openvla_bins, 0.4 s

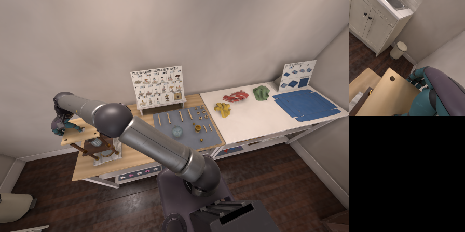R -572 89 647, -1 57 82, -96 23 -17, 70, tips 15 6 124, 21 90 125, 4 90 125, -12 91 122, -28 87 109. Base. Camera 919, 0 -60 -80

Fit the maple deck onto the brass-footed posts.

128 134 136 128 128 128 145 128 128 128 128 128 128 128 128 128 128 128 128 128 128 128 128 128 128
